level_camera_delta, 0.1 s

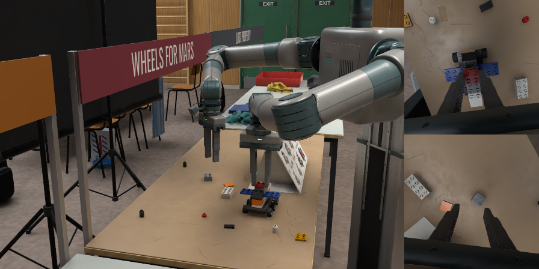R 33 522 1631, 0 100 0, -45 0 89, 52. L 184 524 1355, 1 100 -1, -93 1 36, 31. Base. Camera 623, 0 26 97, 100 1 0

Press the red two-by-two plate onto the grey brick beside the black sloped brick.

R500500500 L500509500500500501469 B500500500
